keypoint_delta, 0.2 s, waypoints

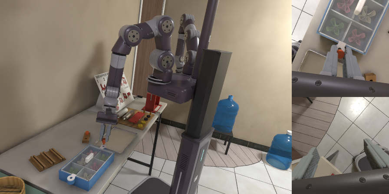R 365 344 1503, 39 89 23, 51 0 -86, 94. L -132 489 759, -4 93 -38, -100 -1 7, 16. Base. Camera 575, 4 32 95, 99 -13 0

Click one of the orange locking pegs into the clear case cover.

R500500500500500500500500500 L500504496517500498484499501 B500500500
